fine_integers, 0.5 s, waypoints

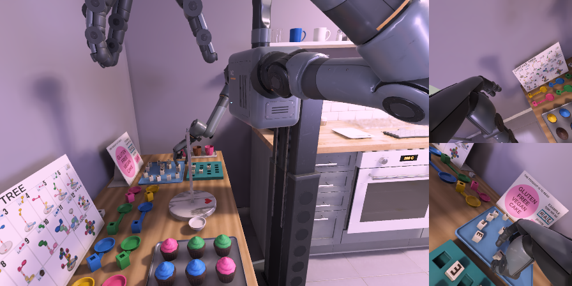R 325 -394 67, 1 -1 -100, 100 -5 1, 16, tips 17 24 123, 26 69 125, 6 44 75, -13 40 67. L 391 463 571, 0 0 -100, -100 0 0, 96, tips 17 13 122, 29 -106 123, 6 -107 125, -18 -107 121. Base. Camera 395 752 549, -21 -93 -31, -97 23 -3
32538,-39425,6673,22703,21575,-1,1621,1673,2361,12331,2551,6892,12491,560,4372,7457,-1311,4033,6669,39122,46309,57101,-22208,22218,-8,9600,1687,1269,12194,2906,-10602,12347,560,-10694,12458,-1799,-10700,12100,0,0,0

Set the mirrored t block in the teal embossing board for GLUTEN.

38938,-46465,6090,15904,27036,39,1634,1699,2407,12329,2600,6853,12490,560,4374,7468,-1332,4035,6634,39110,46368,57087,-22211,22220,-12,9600,1687,1269,12194,2906,-10602,12347,560,-10694,12458,-1799,-10700,12100,3,-4,1
